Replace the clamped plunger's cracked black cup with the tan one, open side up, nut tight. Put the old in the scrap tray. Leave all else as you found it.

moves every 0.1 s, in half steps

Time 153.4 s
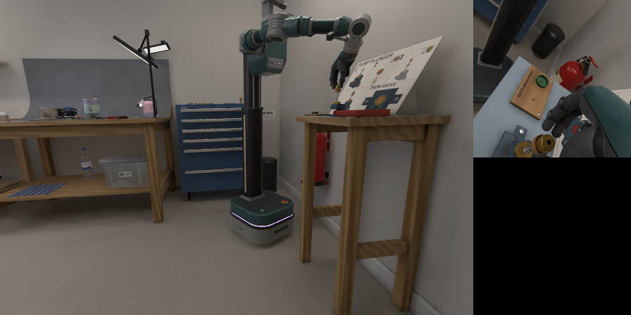C512 R609474495500600499484501599026t515526624i524567625m507567625r490541563l478540557e551409515

R502498504499384501500r500500502l500500502
R500496506499384501500r500500502
R500496506499382501500r500500502
R500496506499382501500l501500501
R500498506499384501500
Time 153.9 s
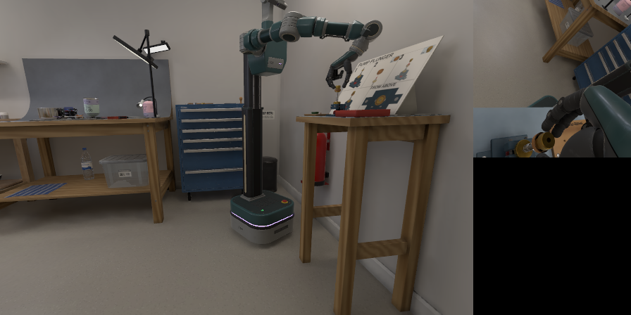C512 R610474495501600500408501539025t515526624i524567625m507567625r490541566l478540559e563405521

R502498504499386501500l501499501
R502498504499386501500e475456486
R502498504499386501500
R500498506499386501500
R500498506500386500500
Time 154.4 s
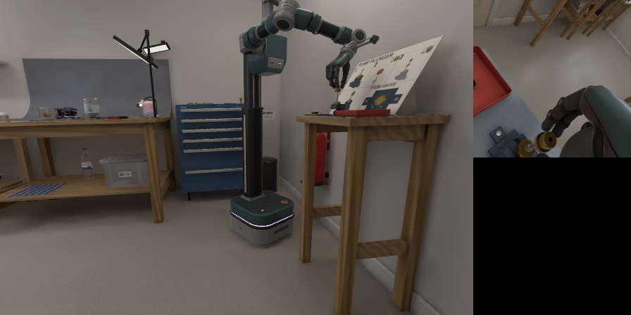C512 R610474496500600500417500444025t515526624i524567625m507567625r490540566l479539560e555394517

R500498506500386500500
R500498506500386500500
R500500506499386499500
R499498504499386499500
R499498504499386499500
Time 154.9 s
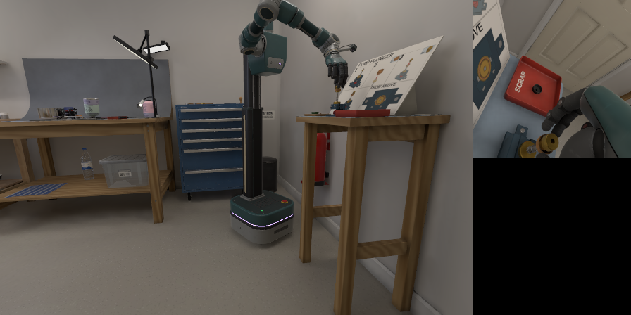C512 R610474496500600500503500400025t515526624i524567625m507567625r490540566l479539560e536386511

R499498504500386500500
R499498504500386500500e402516490
R499498501499394499500
R497500500500414497500
R500498500501434499500
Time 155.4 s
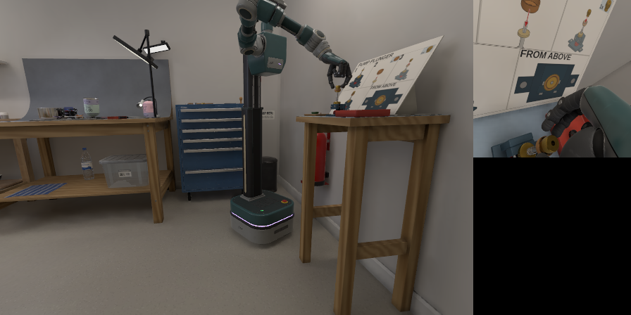C512 R609474497499600500582501442025t515526624i524567625m507567625r490540566l479539560e516386509

R501498501501444499500
R501498501499450499500
R500498500499468499500e506486502
hold
hold
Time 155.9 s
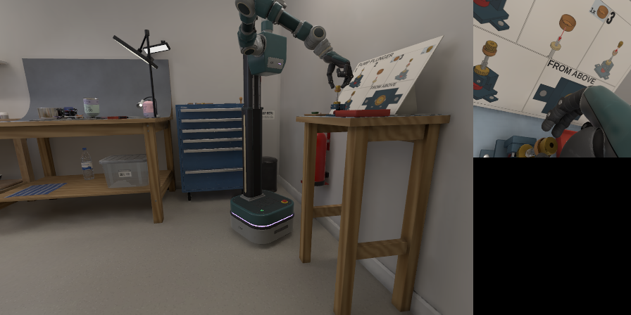C512 R609474496500600500596500473025t515526624i524567625m507567625r490540566l479539560e516382510

R502500504500500500500
hold
hold
Rt500504500i500495500m500496500
R499498504500502500500e491514498
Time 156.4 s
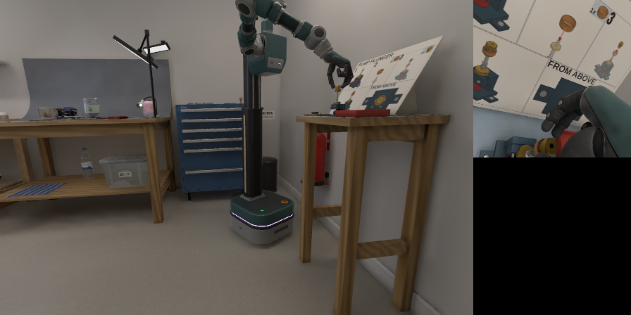C512 R610474496500600500596500473022t515528624i524564625m507566625r490540566l479539560e516382510

Rt500504500i500495500m500496500e490520496
R500500503500502500500t500504500i500495500m500495500
R500500503500502500500t500504500i500495500e493520496
R502500504500508500500t500499500i500495500m500495500e490522496
R499500504500528500500i500494500m500501500e486534495
